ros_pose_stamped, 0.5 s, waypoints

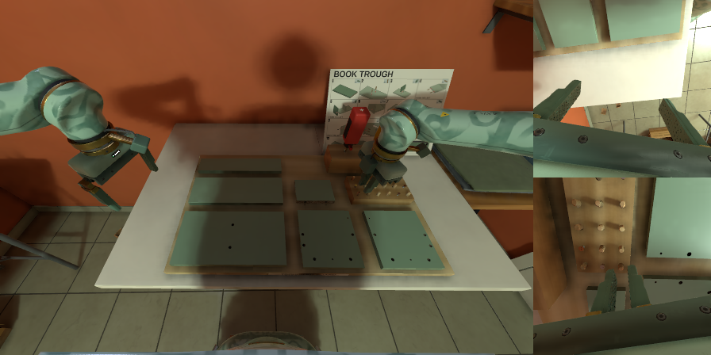R 501 -280 102, 0 0 -100, -97 -25 0, 17. L 437 307 185, 0 -1 -100, -94 34 0, 110. Base. Head 0 50. Camera 150 1 554, 64 0 -77, 0 -100 0
right_pose: {position: {x: 0.5005, y: -0.2798, z: 0.1015}, orientation: {x: -0.791, y: 0.612, z: -0.001, w: 0.000}}
right_gripper: {position: 0.0173}
left_pose: {position: {x: 0.4366, y: 0.3071, z: 0.1848}, orientation: {x: 0.573, y: -0.820, z: 0.003, w: 0.001}}
left_gripper: {position: 0.1100}
base: {forward: 0.0000, left: 0.0000, turn_left: 0.000}
head: {pan: 0.003, tilt: 0.872}

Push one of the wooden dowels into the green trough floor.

right_pose: {position: {x: 0.5038, y: -0.2772, z: 0.0656}, orientation: {x: -0.793, y: 0.609, z: 0.000, w: 0.007}}
left_pose: {position: {x: 0.4361, y: 0.3067, z: 0.1851}, orientation: {x: 0.573, y: -0.820, z: 0.004, w: 0.001}}
base: {forward: 0.0001, left: 0.0000, turn_left: 0.000}
